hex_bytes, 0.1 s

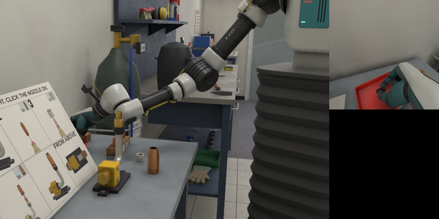R -313 386 1172, -43 82 -38, -66 0 75, 0, tips 15 36 124, 16 57 126, 6 45 63, -11 43 56, -22 41 51. Base. Camera 1256, 0 23 97, 100 -2 0

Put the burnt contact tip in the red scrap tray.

7E37FF82D800800800FFA800800800800800800800800800800800800800800800800800800
